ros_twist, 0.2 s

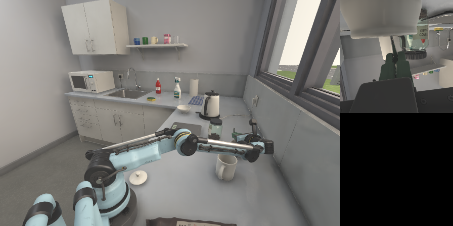R 641 66 988, 33 88 -34, -94 31 -10, 7. Camera 40 -356 1384, 40 83 -38, 90 -44 0

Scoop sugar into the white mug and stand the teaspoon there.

twist: {linear: {x: -0.029, y: -0.063, z: -0.002}, angular: {x: -0.23, y: -0.07, z: 0.08}}
gripper: {position: 0.000}
